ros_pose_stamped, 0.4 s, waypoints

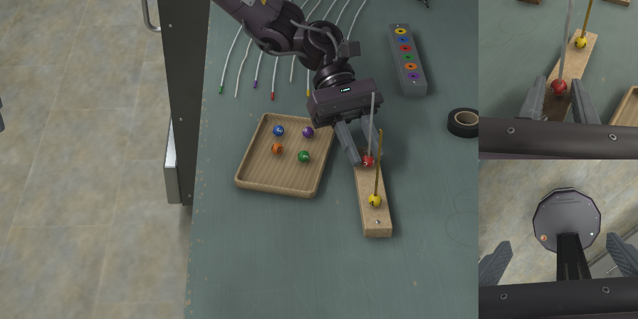R 305 42 310, 0 0 -100, 0 -100 0, 110. L 487 597 36, 77 -44 -46, -50 -87 0, 29. Camera 994 -236 817, -53 57 -63, 75 66 -4
right_pose: {position: {x: 0.3047, y: 0.0423, z: 0.3095}, orientation: {x: 1.000, y: 0.000, z: -0.001, w: 0.001}}
right_gripper: {position: 0.1100}
left_pose: {position: {x: 0.4867, y: 0.5967, z: 0.0360}, orientation: {x: 0.825, y: -0.219, z: 0.503, w: 0.134}}
left_gripper: {position: 0.0286}

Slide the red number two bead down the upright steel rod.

right_pose: {position: {x: 0.3045, y: 0.0419, z: 0.3092}, orientation: {x: 1.000, y: 0.000, z: 0.000, w: 0.001}}
left_pose: {position: {x: 0.4481, y: 0.6185, z: 0.0724}, orientation: {x: 0.827, y: -0.219, z: 0.501, w: 0.132}}
